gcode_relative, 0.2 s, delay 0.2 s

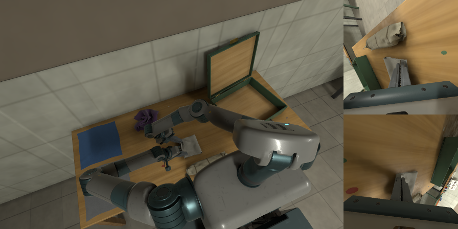R 484 33 25, -17 -65 -74, -2 -75 67, 3. L 384 37 25, 2 -67 -74, 9 74 -67, 3. Base. Camera 5 231 1168, 51 -17 -84, -37 -93 -4

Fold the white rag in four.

T1 G91 G1 X0.3 Y0.0 Z0.0 A-0.1 B0.0 C0.0 S12.9
T2 G91 G1 X0.4 Y-0.3 Z0.3 A0.0 B0.0 C-0.5 S0.0
